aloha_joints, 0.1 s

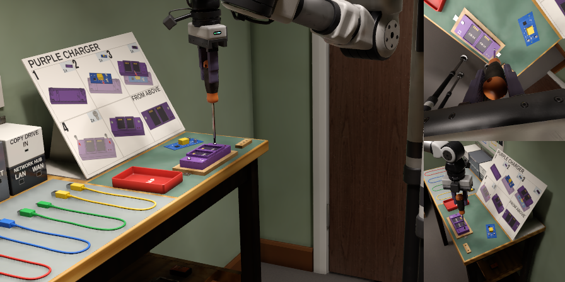R joints -58 108 78 127 67 88 -107, 596 -66 194, -1 -1 -100, 58 -82 1, 33. Torso joints 614. Camera 293 1515 518, 18 -94 -29, -98 -18 -5
[-1.004, 1.892, 1.358, 2.221, 1.178, 1.529, -1.861, 0.30, 0.614]

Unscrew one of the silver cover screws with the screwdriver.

[-1.010, 1.883, 1.355, 2.231, 1.188, 1.530, -2.259, 0.22, 0.614]
